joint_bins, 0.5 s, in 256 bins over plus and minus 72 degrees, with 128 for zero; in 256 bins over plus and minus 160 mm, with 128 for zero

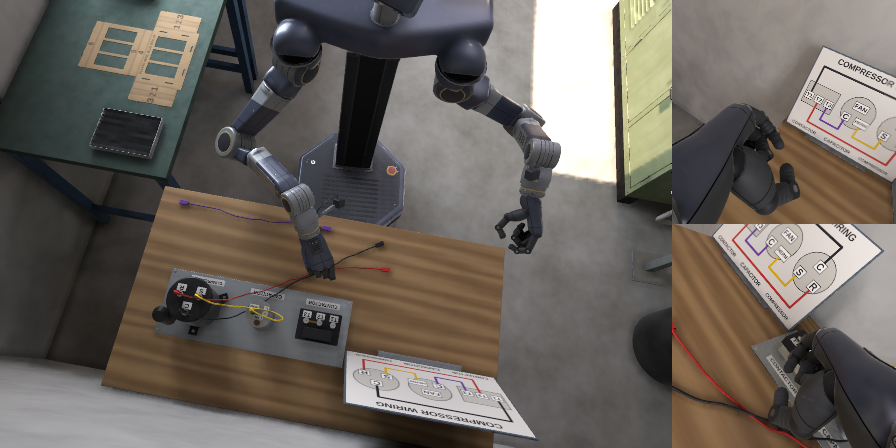R joints 40 51 -72 97 38 -60 20, 568 -74 81, 19 15 -97, 87 43 23, 10, tips 17 30 106, 18 65 108, 6 44 74, -10 40 66, -21 38 59. L joints 84 60 -53 112 64 -73 68, 501 362 264, 51 -57 -64, -75 -67 1, 9, tips 17 -29 107, 18 -64 107, 7 -43 74, -10 -40 66, -21 -39 59. Torso joints 540. Base. Camera 869 -80 1360, -32 2 -95, -9 99 5

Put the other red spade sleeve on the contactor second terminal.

102 118 136 122 107 118 176 26 128 128 128 128 128 128 128 128 128 128 128 128 128 128 128 128 128 128 128 128 128 128 25 128 128 128 128 128 128 128 128 128 128 128 128 128 128 128 129 128 128 128
